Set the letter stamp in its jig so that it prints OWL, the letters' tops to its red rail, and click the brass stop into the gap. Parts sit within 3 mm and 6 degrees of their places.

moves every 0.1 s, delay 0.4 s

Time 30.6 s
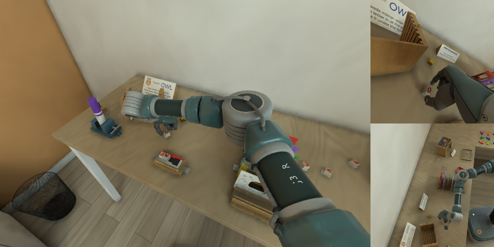C544 R481624367500600500578500562018t515523624i515569626m507544574r490540566l479539560e533559313

Rt500504500i501494500
R500498499t500501500i500496499
R500490497t500506498i501493497m500499499r500500498l500500499e503501500
R502481492500498500500t501511497i502489496m500500497r500500497l500500497e509501501
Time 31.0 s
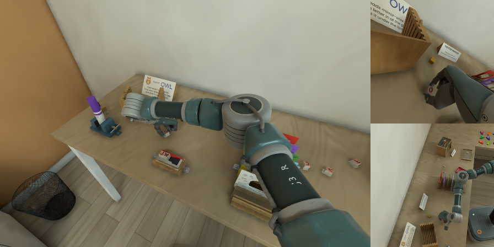C544 R481625367500600500578500563011t515527624i515562626m507544574r490540566l479539560e533561313

R506477479501493499500t501513496e521490502
R510478465502488498500i501489497m500500497r500500497l501500497e530482502
R513479455503486497500t501512497i501489496m500500497r500500497
R515480451503485497500i502488496m500500497r500500497l501501498e531475498
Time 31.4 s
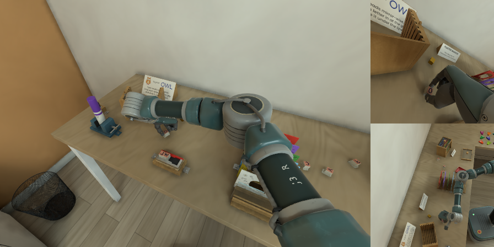C544 R481624367500600500578500563009t515527625i516559626m507544574r490540566l479539560e534561313

R515484450502484498500m500500497r500500497l500500498e529471496
R514489452501485498500
R512498458501487498500m500500497r500501497l500500498
R508506467501490498500
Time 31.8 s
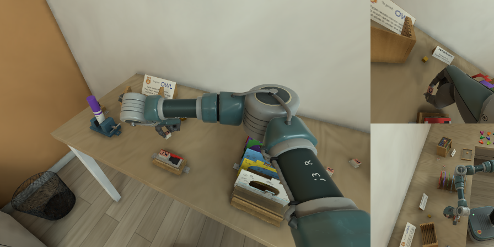C544 R485614354503600503567496574007t515529624i516559626m507544570r490540562l479540556e546554314

R504512480501494499500m500500497l500501498
R501515491500497499500
R500510497i501488496m500501498r499501499
R499504498
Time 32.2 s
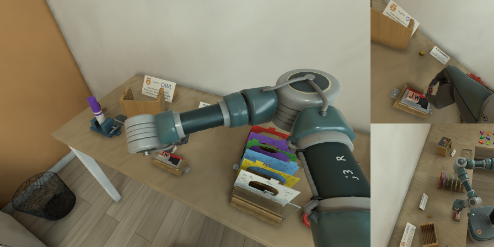C544 R491610334504600508549491587007t515529624i516559626m507544567r490540559l479540554e556546312

Rl500501499
Rt502511497r500501499
hold
hold
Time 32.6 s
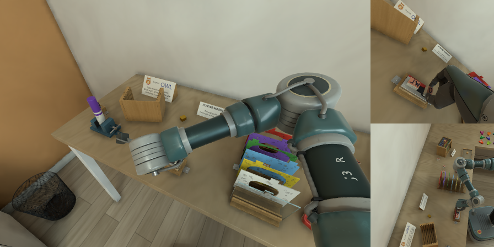C544 R492615329505599509544490589008t515529624i516559626m507544564r490541557l479541552e557548312

hold
R498500500
hold
hold
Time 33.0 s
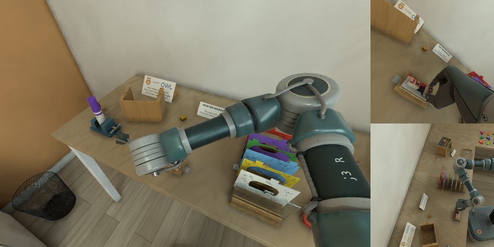C544 R492615329505599509544490589008t516529624i516559626m507545563r490542556l478542551e557548312

hold
R501502499502498500500
R503504500503498500500
R502505500502499500500
R500505499
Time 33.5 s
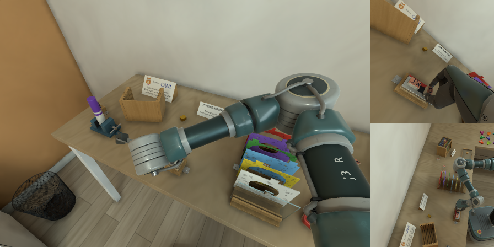C544 R492615329505599509544490589008t516529624i516559626m507545563r490542556l478542551e557548312

hold
R499501499
R499500498499500500500
R498501498498500501500
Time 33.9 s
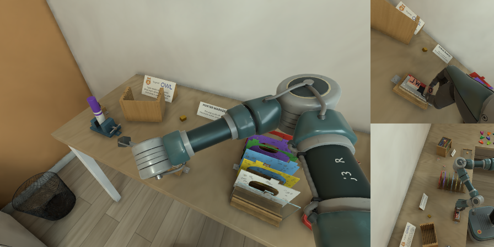C544 R493617329505599511542488590008t516529624i516559626m507545563r490542556l478542551e558549312

R499502500496500502500
R500503501495500503500
R500503501495500503500
R500504501496500502500
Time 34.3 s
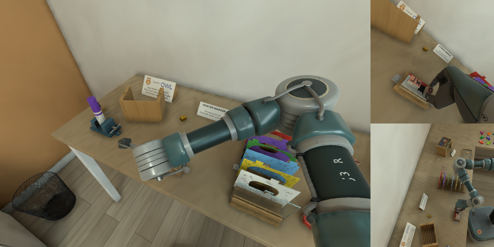C544 R493618329504599511542489590008t516529624i516559626m507545563r490542556l478542551e558549312

R498502501t500511498r500501499
R495500501
R490500503
R487501505
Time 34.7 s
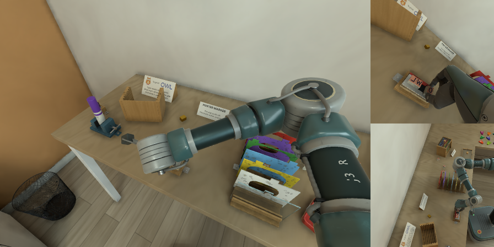C544 R493619329501600504542496590008t516529624i516559626m507545563r490542556l478542551e561550312

R489501504
R493500502
hold
hold
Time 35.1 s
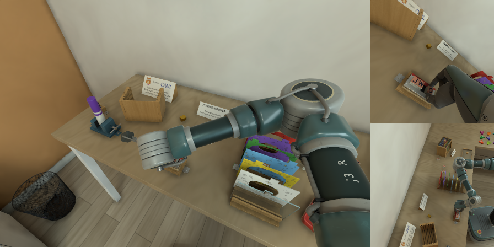C544 R491619331500600503542498591008t515529624i516559626m507545563r490543556l478542551e560551312

hold
Rt501506498i501494498
R498500500t499500500i500499500
Rt500499500i500501500
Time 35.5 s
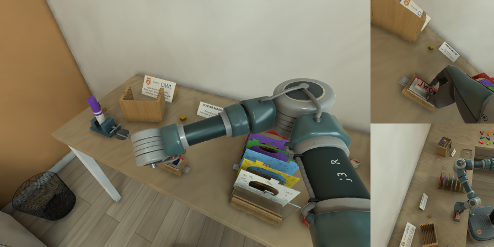C544 R488619332500600503542498591008t515529624i516559626m507545563r490543556l478542551e557551313

R498498500t500498500i500502500
R499490502t501498500i500502500
R501481508500502499500t501497500i500503500
R505482524500506499500t500493500i499510500m500498503r500499504l500499503
R507488540500510500500t500488500i499514500m500499504
R508497551499513500500i499514500m499499508r500498507l501498506
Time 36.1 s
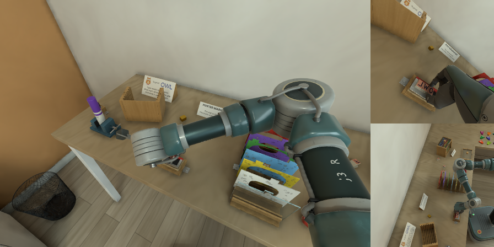C544 R488619332500600503542498591011t514527624i515561626m507545563r490543556l478542551e557551313

R509503555499514500500t500495500i500508499r500499504
R510507556500514500500t501499500m500500506r500500502l500500503
R510507555500514500500r500500502l500500502
R510506554500513500500m500500502r500499503
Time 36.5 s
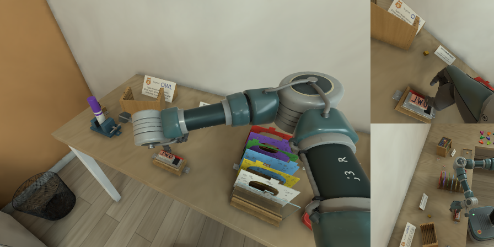C544 R490612343501600502550498587022t514520624i515570626m507544566r490542559l478541553e558547312

R509506552501513500500
R507507546501512500500r500500502l500500501
R505508538501509500500m500500501
R504512524501506499500e475526497
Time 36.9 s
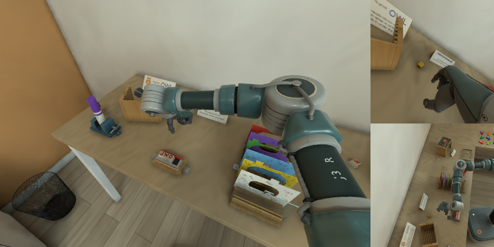C544 R495614367500600500567500574031t515515624i515578625m506544573r490541563l478540557e551550313

R502514511501504499500e483529497
R501511503
hold
hold
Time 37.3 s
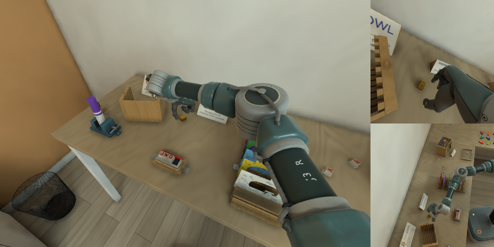C544 R498618387500600499579501562031t515515624i515578625m506543574r490540566l478540559e538555314

hold
R498505500t500503500i500497500
R497510500501501501500t500505500i500495500
R497512500t500505500
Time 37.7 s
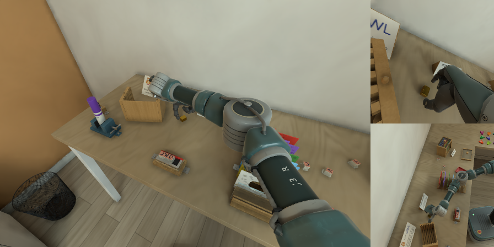C544 R499622390501600499581500559031t515515624i515578625m506543574r490540566l478540559e534563313

R499510499t500505500i500496500
R500506499t500504500i500496500
Rt500504500i500496500
Rt500504500i500496500
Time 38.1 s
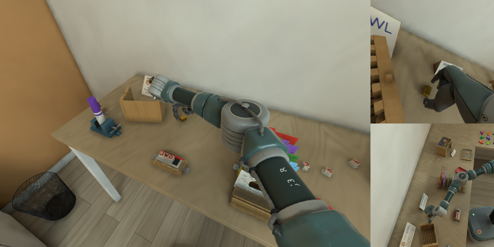C544 R499624391500600500581500558027t515517625i515576625m506543574r490540566l478540559e532564313

R499499498t500505500i500496500
Rt500505500i500496500
Rt500505500i500496500
R500499499t499500500i499500500
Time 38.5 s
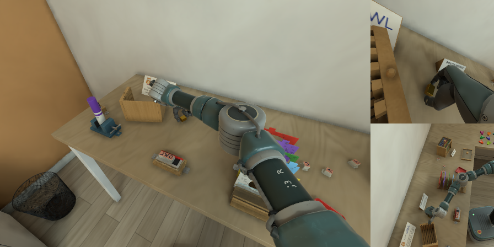C544 R499627391500600500581500558020t515523625i515571625m506543574r490540566l478540559e532566313

R500497498t500506498i501494498m500500499r500500499
R499488494500499500500t501513496i502488497m500500497r500500497l501500498
R499479488501497500500t502517494i503483495
R498477475501494500500t501516495m500500497r500500497l501501497
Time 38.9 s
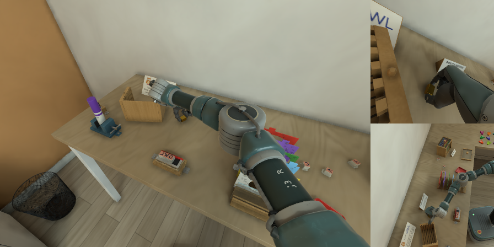C544 R499627391500600500581500558014t515527625i515568626m506543574r490540566l478540559e532566313

R497479462501492500500m500500497r500500497
R497481452502490499500m500500497l500500498
R496483444503488499500m500500497r500500497l500500498e538492497
R495483440502487500500m500500497l500500498e535496495
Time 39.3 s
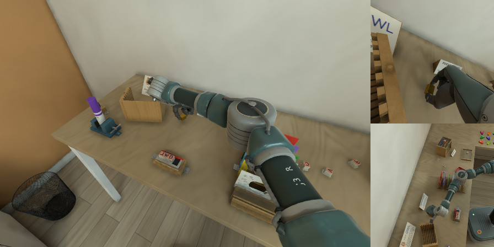C544 R498622387500600501580499561011t516529624i516567625m506544572r490540563l479540557e536563313

R495484439502487500500t502515496m500500497r500500497l500501498e527490496
R494486439502487500500
R494489439502487500500m500500497r500501498l500501498e512468496
R495494445502488500500e506469497
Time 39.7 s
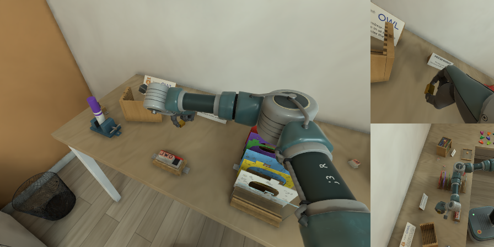C544 R497614366500600506569496573011t515529624i516567625m506544568r490540560l479540555e553558313

R496502452501490500500e501478498
R497511466500492500500m500501499r499501499l500500499e497488499
R497516481500495500500e497498501
R498514491
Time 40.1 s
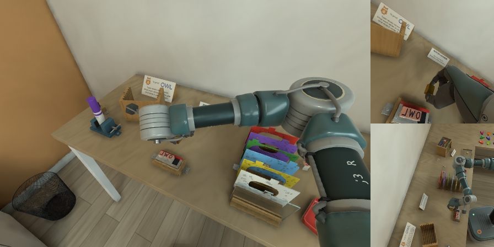C544 R494608341498599511553492584011t516529624i516567625m506544565r491541557l478541552e562550311

R499507497r500502499
hold
R499499499
hold
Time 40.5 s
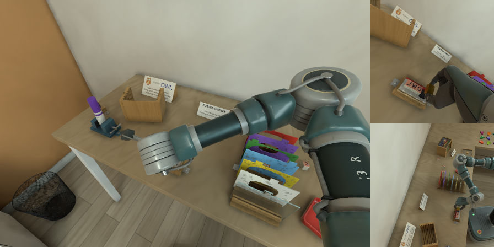C544 R494613329497599511544491589012t516529624i516567625m506545563r490542556l478542551e562545311

hold
R498504500500501498500
R497509500500501496500
R495509501
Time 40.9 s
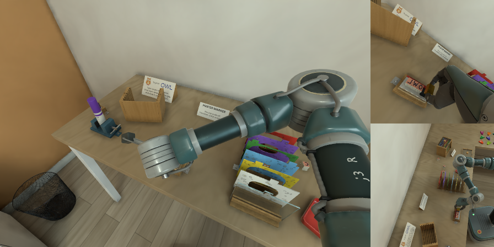C544 R494614328497599511545491589012t516529624i516567625m506545563r490543556l478542551e561546311

R496507501
R498506500
R499504499
R499502498499500499500
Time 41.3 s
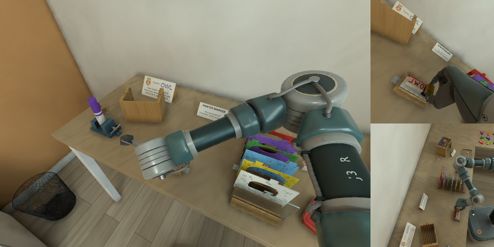C544 R493617329500599511545490589012t516529624i516567625m506545563r490543556l478542551e559547312

R499501497
R499500497499500500500
R500500498498500500500
R499501500495500499500
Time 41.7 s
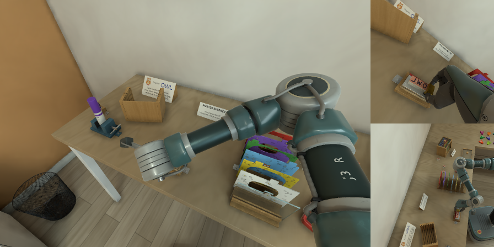C544 R493619329501599511545490589012t516529624i516567625m506545563r490543556l478542551e558548312

R498502502493500498500
R498502502494500498500
R499501501496500499500
hold
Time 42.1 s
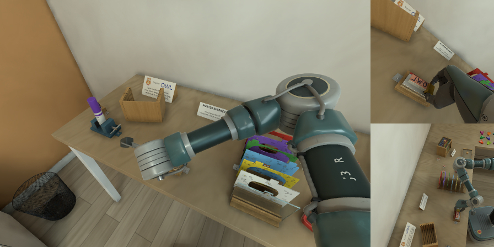C544 R493620328501600508545492589011t516529624i516567625m506545563r490543556l478542551e558548312

hold
hold
Rt501508498i500492498
Rt500501500i500500501
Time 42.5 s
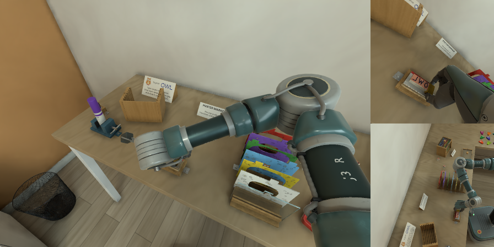C544 R493621329503600500545499589012t516529624i516566625m506545563r490543556l478542551e558549312

R499499499t500499500i500501500
R499498499t500499500i501502500
R499496499500500502500t500498499i500502499
R500493499501499503500t500498500i500502500
R501492501t500497500i500503500
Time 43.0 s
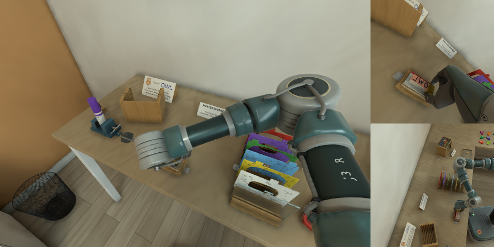C544 R493620329503600500545499589013t516528624i515567625m506545563r490543556l478542551e558549312

R502492505500500501500t500496500i500502500m500499504r500499502l500499501
R504494510m500499507r500498506l501498505
R506497514t499497500m500499507r500498504l500499504
R505501511i499500500m500500506r500497504l500499503
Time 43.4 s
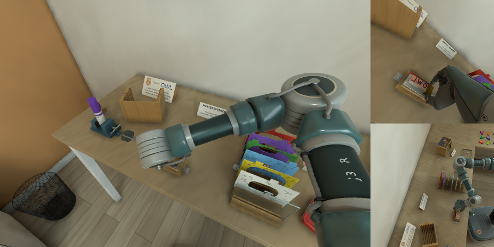C544 R493618329501600500544499590017t516526624i516570625m506545563r490543556l478542551e560548312

R503504505m500500504r500498504l500500502
R500506501m500500503
R499506500l501500502
R499509500r500500502
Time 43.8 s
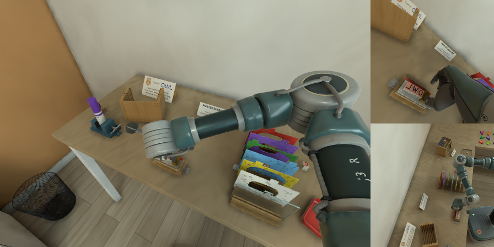C544 R495617334500600500545500590021t515522624i516572625m506543570r490541560l478540555e563546311

R500513499l500500502
R500516499t501501501r500501501l500500502
R500519499t502501501r500501501
hold
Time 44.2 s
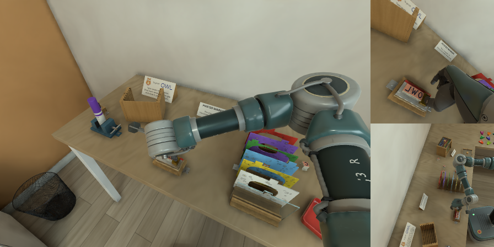C544 R495618335499600500544500590022t514521624i515572625m507543574r490539564l478540557e563547311

R501519498t504501502
hold
Rt505501502
hold
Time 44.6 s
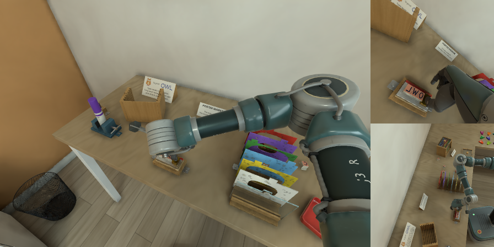C544 R495618336498600500544501590022t512521623i515572625m507543574r490540566l478540559e564548312

R501513499t506501502
R501506499
R500501498
R498498495
R494497489501500499500t504501500
R492497484500500500500
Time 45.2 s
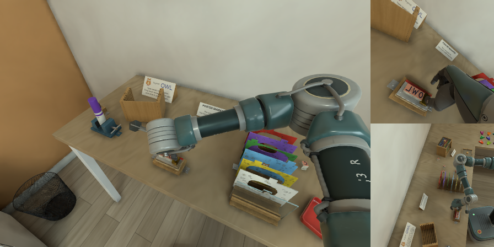C544 R495618336498600498544502590021t514522624i515572625m507543574r490540566l478540559e564548312

R493501486499500500500t498499499
R495506491499500500500t496499499
R498509496498500501500
R499509499498500501500
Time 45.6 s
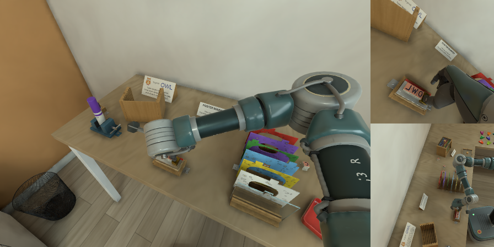C544 R494617333499600499544502590020t518522626i515572625m507543574r490540566l478540559e563547311

R500506500
R499503499
hold
R499501499
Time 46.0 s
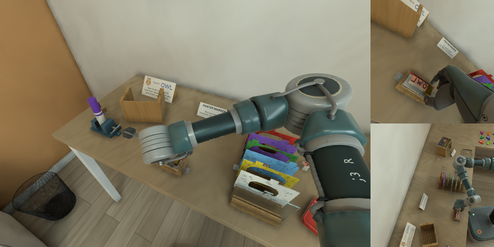C544 R493619329498600496544504590021t515522625i515572625m507543574r490540566l478540559e562548311

hold
Ri500500501
Rt500504500i500501501
Rt500506500i500501500
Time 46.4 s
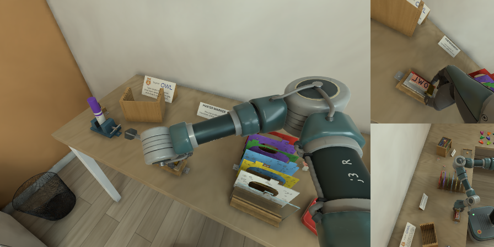C544 R493621329498600496544505590021t515521625i515572625m507543574r490540566l478540559e562549312

R499499499t500506500
Rt500505500
R499500499t500505500
Rt500504499i500496500
Rt501508498i501491499m500500498r500500498l501500498
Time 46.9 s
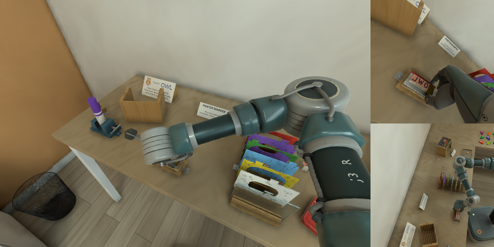C544 R493621329498600496544505590018t515525625i515573626m506543574r490540566l478540559e562549312

R499498500t501511497i501488498m500500497r500500497
R499497500m500500497l501500497
R499497499t501511497i501489498m500500497r500500497
Rm500500497r500500497l500500498
Rm500500497r500500497l500500498
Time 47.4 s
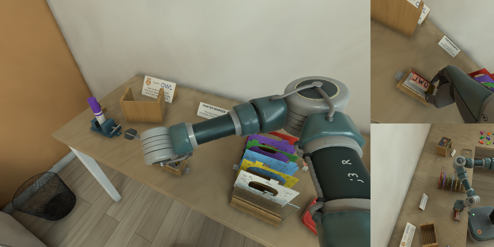C544 R493621329498600496544505590014t515528625i515572625m507543573r490540566l479540559e562549312

Rm500500497r500500497l500500498
Rt500508498i501491498
R499501499t500503499i500497499m500500501r500500501l500500501
R499502499t500499500i500501500
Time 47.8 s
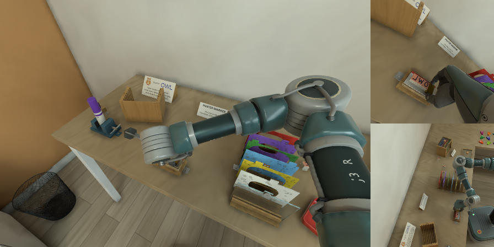C544 R493620329498600496544505590012t515530624i515570626m507543569r490540562l479540556e562549311

Ri500502500
R499498500t500498500i500503500
R500488500t500498500i500503500
R499476498t500493500i500506500m500500501r500500501l500500501
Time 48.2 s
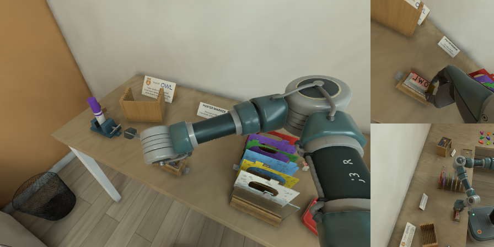C544 R493620329498600496544505590012t515530624i515570625m507543567r490540560l479540554e562549311

R496465491t500488500i500508500m500500503r500500502l500500502
R492459485i500505500m500500504l501499502
R491459483m500500504r500500502l501499502e493466495
R491463484i500499500r500500502l500500502e492463493
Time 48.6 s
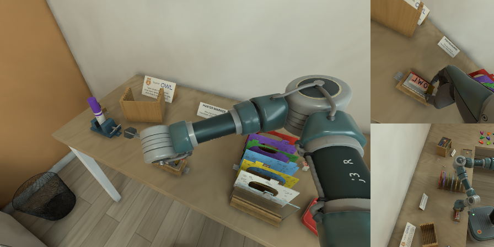C544 R493618329498600496544505590016t515527624i515573625m507543568r490540561l479540555e562548311

R491476483m500500502l500500502
R491491483r500500502
R494498489
hold
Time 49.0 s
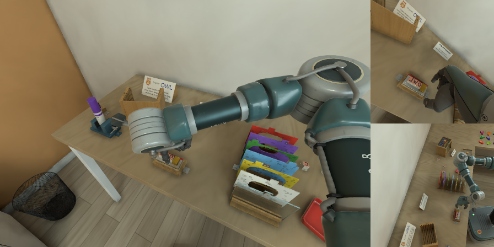C544 R490602324498600496544505590030t515516624i515579625m507543572r491540563l479539558e560536310

hold
hold
hold
hold
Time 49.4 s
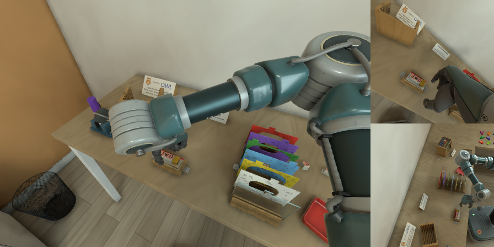C544 R487595318498600496544505590030t515515624i515578625m507543574r491540566l479539560e557530309

hold
hold
hold
hold
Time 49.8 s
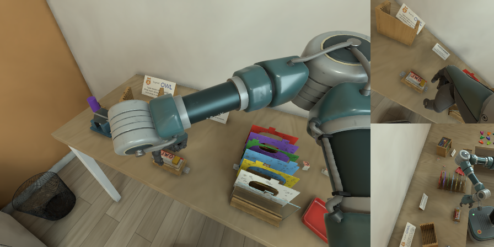C544 R487595318498600496544505590030t515515624i515578625m507543574r491540566l479539560e557530309

hold
hold
hold
hold
